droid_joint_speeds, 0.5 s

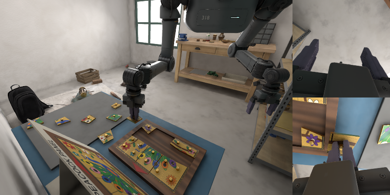R joints -8 -2 22 107 5 -100 -15, 356 -387 72, -1 -1 -100, -20 -98 1, 11. L joints -40 -4 3 127 15 -87 -20, 200 276 52, 0 0 -100, 0 -100 0, 94. Torso joints 489. Base. Camera 902 -251 496, -86 -12 -49, -14 99 0

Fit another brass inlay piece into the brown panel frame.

[0.09, 0.07, -0.57, -0.12, 0.01, 0.03, 0.37, 1.00, 0.00, 0.00, 0.00, 0.00, 0.00, 0.00, 0.00, 0.00, 0.000, 0.000, 0.000, 0.000]
